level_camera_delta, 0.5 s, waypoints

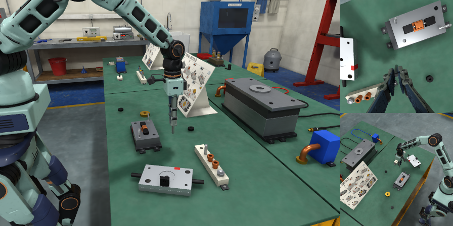R 14 422 814, 2 100 0, -21 0 98, 10. Base. Camera 552, 0 43 90, 100 0 0

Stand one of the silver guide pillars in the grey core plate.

R420514531500500502490 B500500500
